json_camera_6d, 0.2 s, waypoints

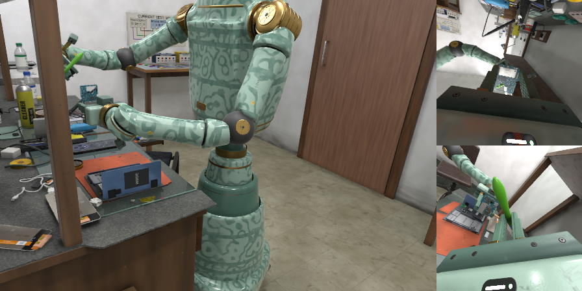R -460 -223 943, 52 47 -72, -42 -59 -69, 11. L -372 -116 924, -69 -29 66, -72 20 -66, 45. Base. Camera 450, 6 -93 -35
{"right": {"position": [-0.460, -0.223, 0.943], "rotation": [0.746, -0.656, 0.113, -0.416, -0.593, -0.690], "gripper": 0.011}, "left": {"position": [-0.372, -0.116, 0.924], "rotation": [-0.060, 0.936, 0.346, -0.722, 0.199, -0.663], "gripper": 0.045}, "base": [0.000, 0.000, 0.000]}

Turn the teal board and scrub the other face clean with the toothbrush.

{"right": {"position": [-0.460, -0.223, 0.943], "rotation": [0.746, -0.656, 0.113, -0.416, -0.593, -0.689], "gripper": 0.000}, "left": {"position": [-0.372, -0.116, 0.923], "rotation": [-0.060, 0.936, 0.346, -0.721, 0.199, -0.663], "gripper": 0.040}, "base": [0.000, 0.000, 0.000]}
